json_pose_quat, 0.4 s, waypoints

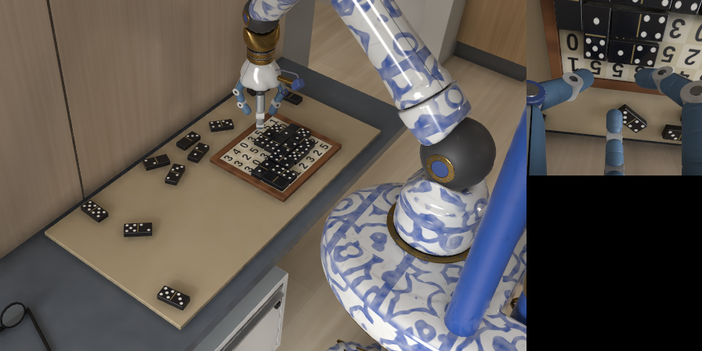R 542 -156 71, -1 -4 -100, 40 92 -4, 46, tips 0 -31 146, 27 16 146, -27 16 146. Base. Camera -147 835 995, 41 -61 -68, -80 -60 5
{"arm": {"position": [0.542, -0.156, 0.071], "rotation": [0.003, -0.204, -0.979, 0.021], "gripper": 0.046, "thumb": [0.000, -0.031, 0.146], "index": [0.027, 0.016, 0.146], "middle": [-0.027, 0.016, 0.146]}, "base": [0.000, 0.000, 0.000]}

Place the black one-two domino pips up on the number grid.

{"arm": {"position": [0.607, -0.089, 0.047], "rotation": [-0.002, -0.389, -0.921, 0.004], "gripper": 0.040, "thumb": [0.000, -0.026, 0.146], "index": [0.022, 0.013, 0.146], "middle": [-0.024, 0.014, 0.146]}}
